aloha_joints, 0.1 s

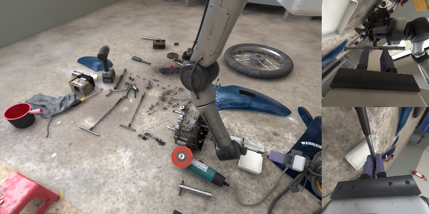R joints -9 15 -59 55 71 -58 -63, -23 -75 120, -64 49 -60, -64 9 76, 8. L joints -13 4 -21 44 -102 78 -21, 34 45 155, -43 -87 -26, 47 -46 75, 30. Torso joints 11. Base. Camera 541 -349 839, -73 -11 -68, -16 99 0
[-0.229, 0.071, -0.374, 0.762, -1.778, 1.368, -0.362, 0.32, -0.155, 0.269, -1.022, 0.957, 1.236, -1.005, -1.104, 0.09, 0.011, 0.000, 0.000, 0.000]

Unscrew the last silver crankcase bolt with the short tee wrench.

[-0.228, 0.074, -0.386, 0.761, -1.767, 1.359, -0.897, 0.32, -0.155, 0.270, -1.022, 0.957, 1.237, -1.007, -1.104, 0.00, 0.011, 0.000, 0.000, 0.000]
